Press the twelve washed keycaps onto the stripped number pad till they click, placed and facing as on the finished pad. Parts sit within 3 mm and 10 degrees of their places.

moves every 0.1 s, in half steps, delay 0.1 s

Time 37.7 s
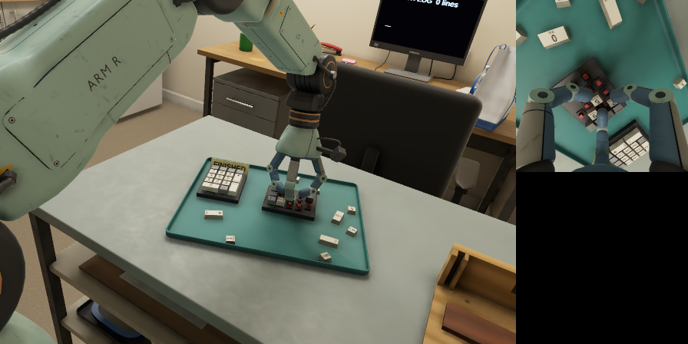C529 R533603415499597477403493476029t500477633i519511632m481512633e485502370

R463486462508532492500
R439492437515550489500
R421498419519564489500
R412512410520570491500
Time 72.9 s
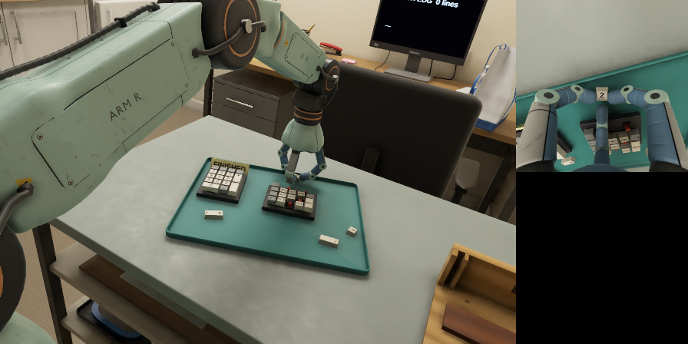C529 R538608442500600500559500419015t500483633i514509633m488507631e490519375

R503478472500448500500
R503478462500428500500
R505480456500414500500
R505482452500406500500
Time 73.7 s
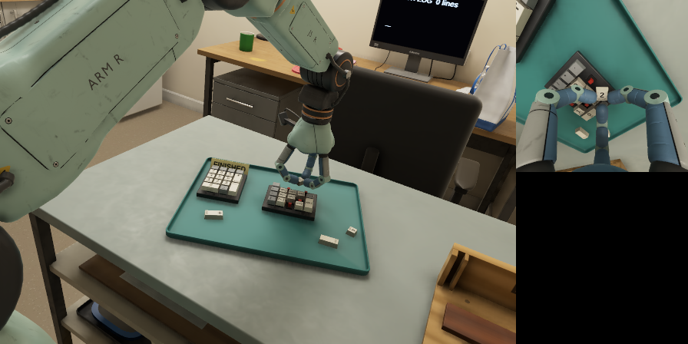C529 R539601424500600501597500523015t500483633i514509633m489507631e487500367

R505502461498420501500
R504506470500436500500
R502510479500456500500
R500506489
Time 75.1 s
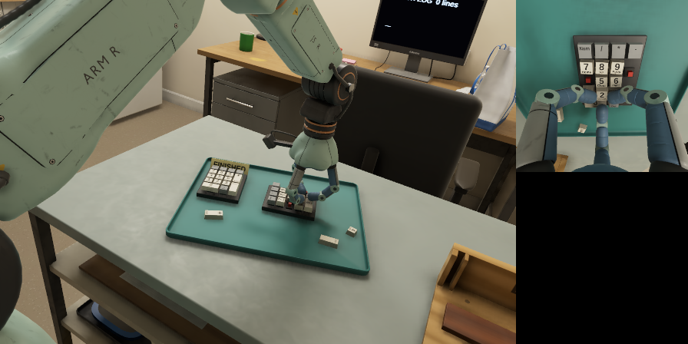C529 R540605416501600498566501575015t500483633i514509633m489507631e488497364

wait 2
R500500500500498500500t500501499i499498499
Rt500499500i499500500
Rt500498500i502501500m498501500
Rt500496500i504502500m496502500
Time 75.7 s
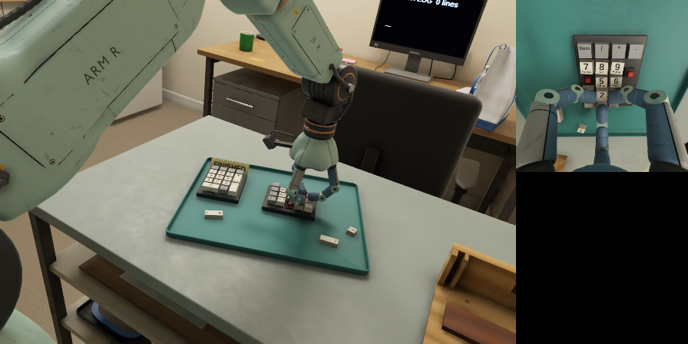C529 R540605416501600498565501576015t500483633i514509633m489507631e488497364

Rt500495500i506503500m493504501
R500498500m494504501
R500490500i503501500m495503501
R503482497500498500500
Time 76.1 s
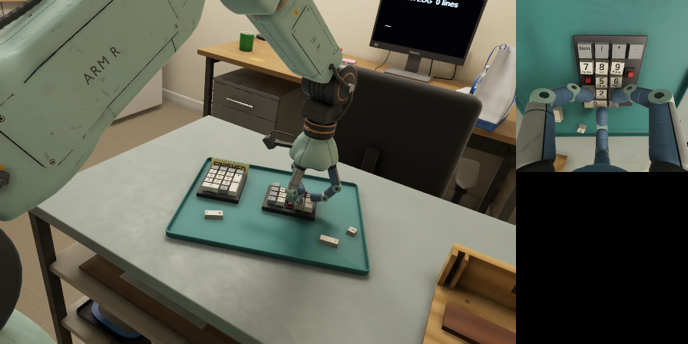C529 R540605416501600498565501576026t500478633i518512633m483510632e488497364

R521482484500480500500
R544490470500458500500
R567504453501432502500
R583518441501416502500
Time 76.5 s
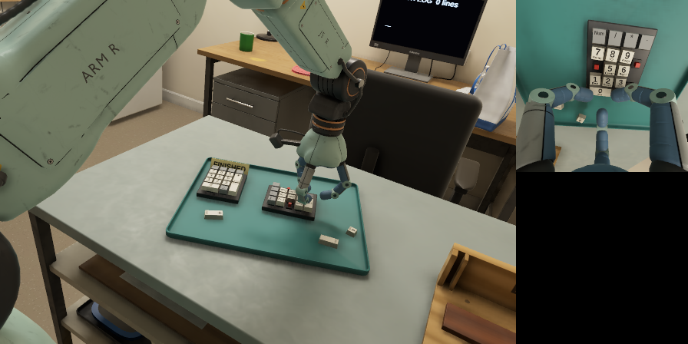C529 R545601412501600499552501585029t500477633i519512633m481511632e489495362

R577528446501422502500
R556528462501442502500
R529516481500470500500
hold
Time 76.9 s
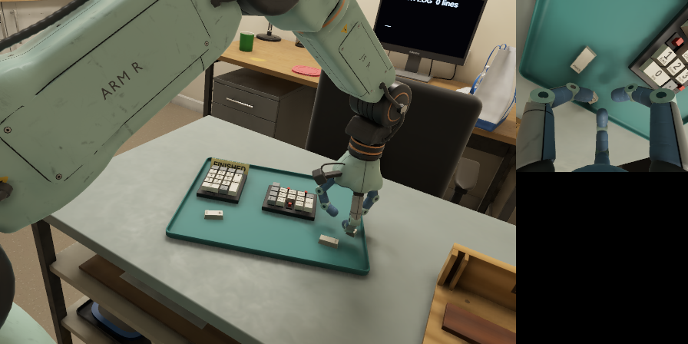C529 R560606401499600500501500600029t500477633i519512633m481511632e500500357

hold
R498500501
hold
hold
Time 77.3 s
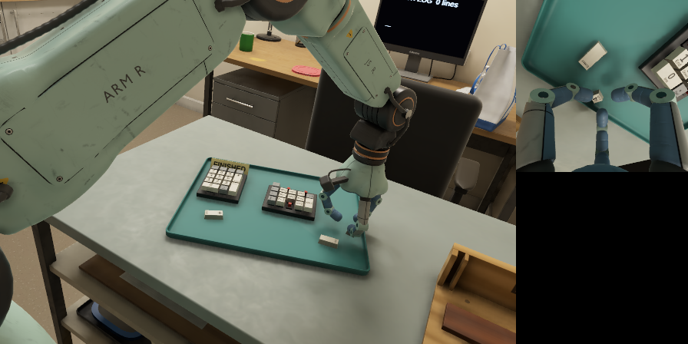C529 R561607401500600500498500600029t500477633i519512633m481511632e501500357

hold
R502510499500498500500
R502518499
R502518499
R500512500
hold
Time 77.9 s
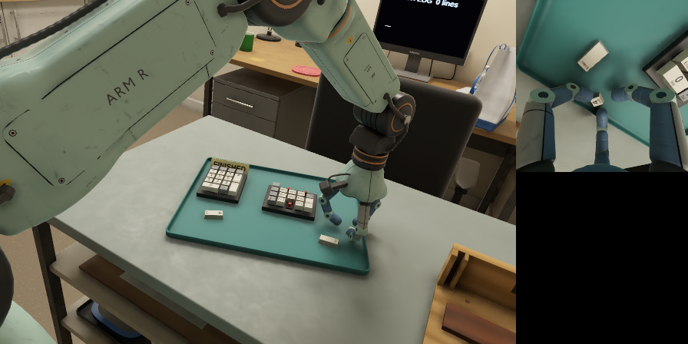C529 R561610400500600500497500600029t500477633i519512633m481511632e501501358

R500502500
hold
hold
Rt500507500i495497500m504497500
hold
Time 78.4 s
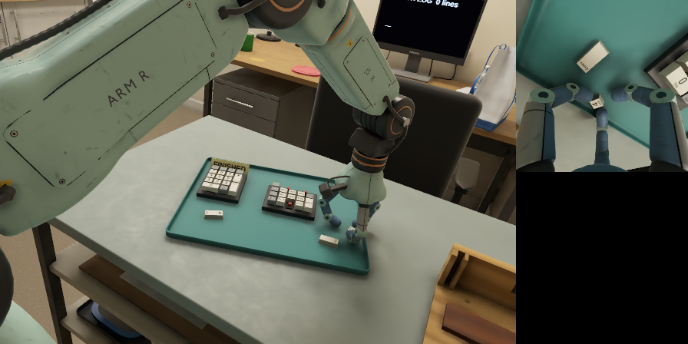C529 R561610400500600500497500600029t500477633i519512633m481511632e502502358

hold
Rt500504500i495497500m504498500
Rt500499499i499499499m501500499
Rt500500498i498499498m502499498
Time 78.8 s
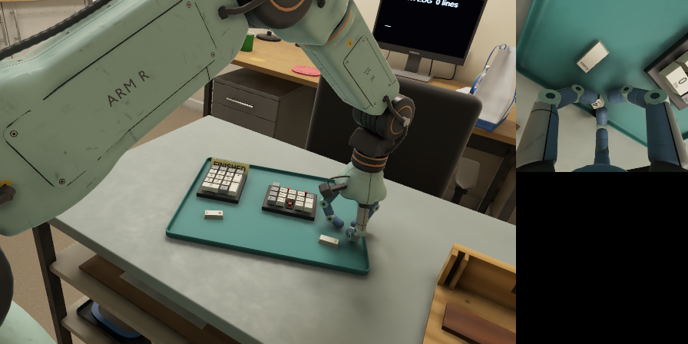C529 R561610400500600500497500600018t500484633i514508633m484509633e502502358

R500496500
R500488500t500502499i498499499m502498499
R496482502502512499500
R489482505502534499500
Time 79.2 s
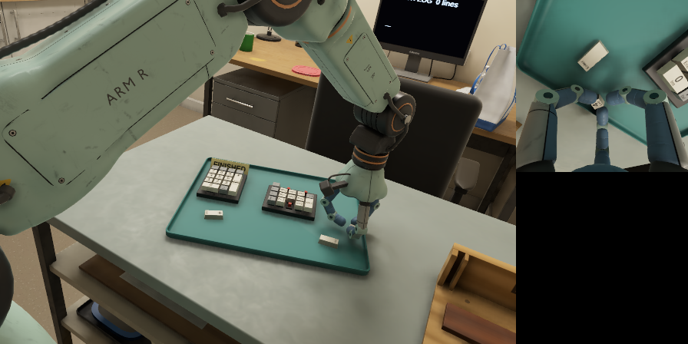C529 R561609400500600500498500600017t500483632i512507631m485509632e501501357

R480482509500560500500
R473482512500582500500m502497499
R468482512500598500500
R464482514500604500500
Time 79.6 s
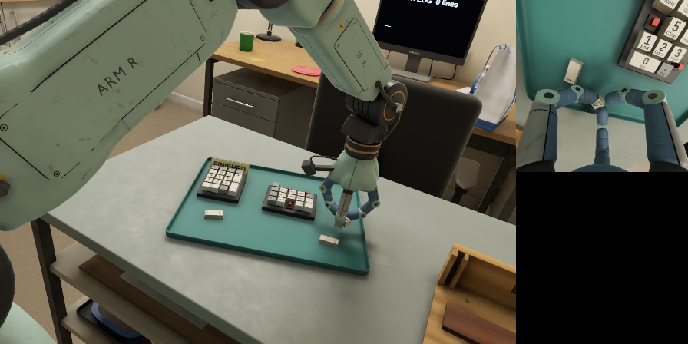C529 R557605403500600500546500589016t500483632i511507631m485509633e498498357

R463486516500608500500
R463488516500610500500
R464490514501610502500
R464492514501610502500
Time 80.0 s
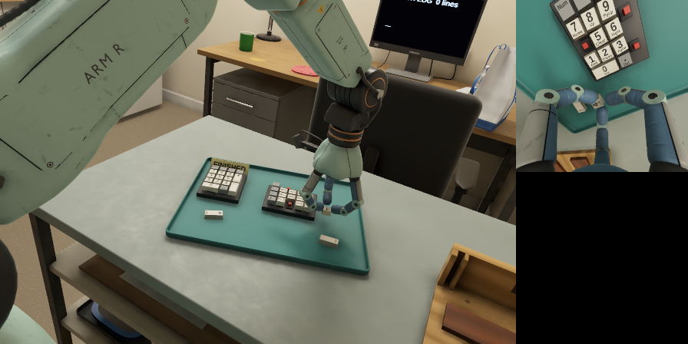C529 R549602406501600500596500529016t500483632i511507631m485509633e492494359

R465496515500610500500
R463500516500610500500
R465500515500608500500
R467498515500602500500
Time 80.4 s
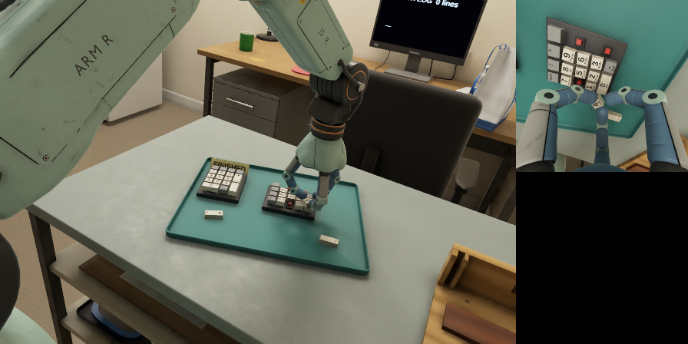C529 R541601409500600500586500449016t500483632i511507631m485509633e488492360

R472502510500590500500
R477508508500570500500
R485508506500546500500
R493506503500522500500
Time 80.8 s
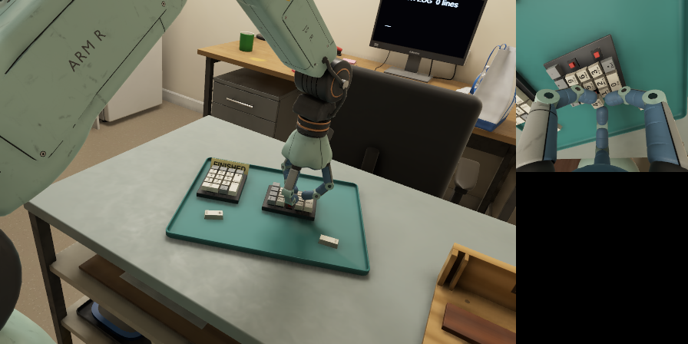C529 R535602412500600500542500409016t500483632i511507631m485509633e484491361

hold
hold
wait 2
R501506502497500499500
R502512504496500500500
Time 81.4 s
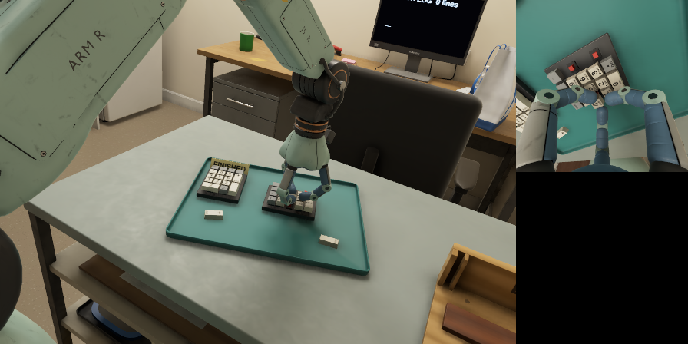C529 R535603412500600500538500407016t500483632i511507631m485509633e484491361

R501512502496500500500
R500508500
R500504500
hold
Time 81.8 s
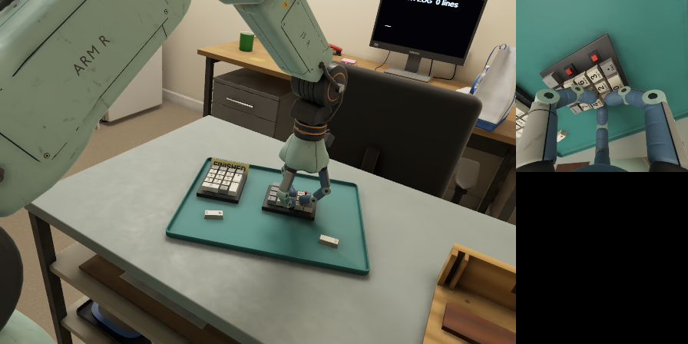C529 R535605412500600497537497407016t500483632i511507631m485509633e484493363

hold
hold
R500500500500498500500t500501500m501498499
Rt500501500m501500500
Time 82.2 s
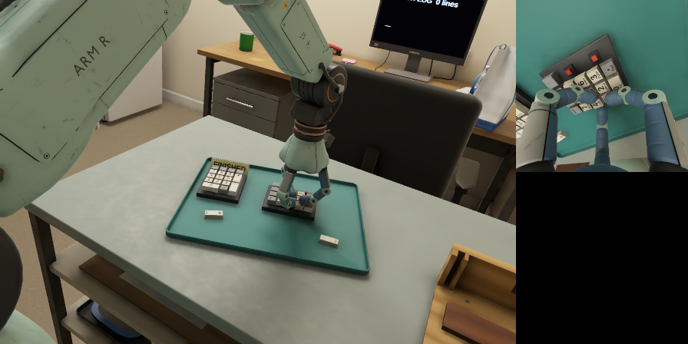C529 R535605412500600497538497407016t500483632i511507631m485509633e484493363

R500500500500498500500t500498500i502501500m498501500
Rt500495500i504502500m496502500
Rt500493500i507504501m495503500
R500498500t500495500m497502500
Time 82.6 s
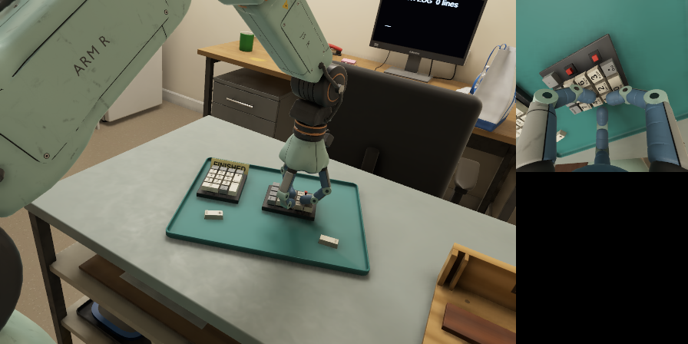C529 R535605412500600497539497408021t500481632i514508631m483510633e484493363

R500490500i505502501
R496482500500502500500m499500500
R475480493501498502500
R450486485501492502500
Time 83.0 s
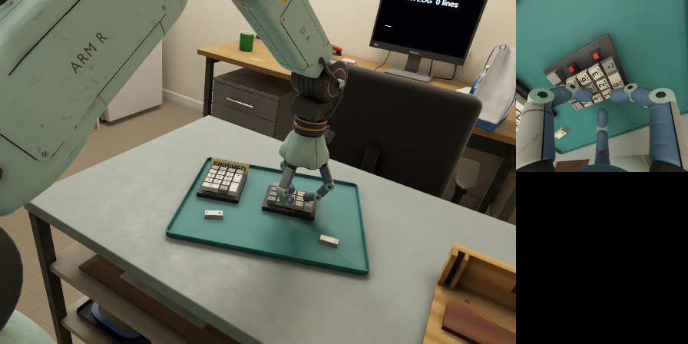C529 R534602412500600497538497408029t500477632i519511632m481512633e484492362

R418492477502486499500
R396500472502482499500
R386512470503480501500
R390524468501482502500
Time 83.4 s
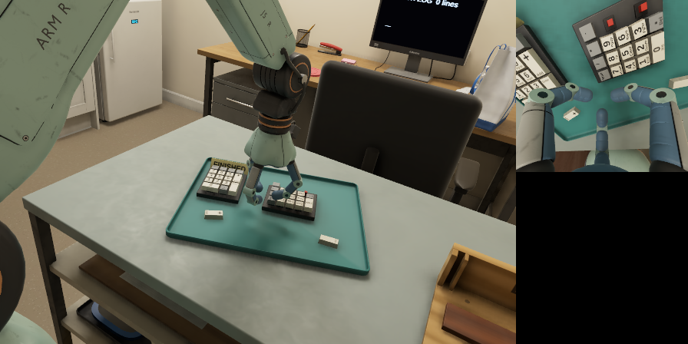C529 R515601407501600499549499413030t500477632i519511632m480512633e473483359

R407528473501484502500
R433526482501488502500
R467516490
hold
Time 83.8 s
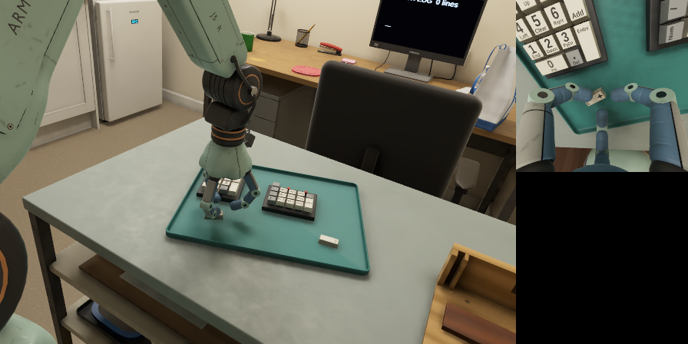C529 R497607403500600500557500418030t500477632i519511632m480512633e462479358

hold
hold
hold
R500508500
